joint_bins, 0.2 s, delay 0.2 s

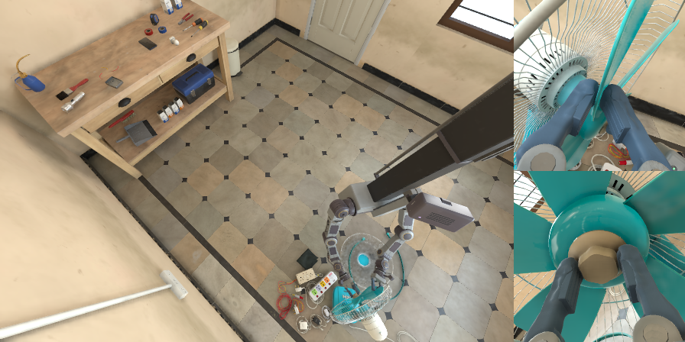R joints 33 14 101 35 -55 -13 99, 544 -162 338, 96 25 14, 29 -81 -51, 30. L joints 51 5 76 46 -47 -6 79, 531 -58 420, 71 -69 15, -70 -71 9, 3. Torso joints 14. Base. Camera 237 -767 1884, -41 7 -91, 17 98 0

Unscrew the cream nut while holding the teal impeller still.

128 128 128 128 128 128 128 73 129 128 129 127 129 127 129 1 128 128 128 128
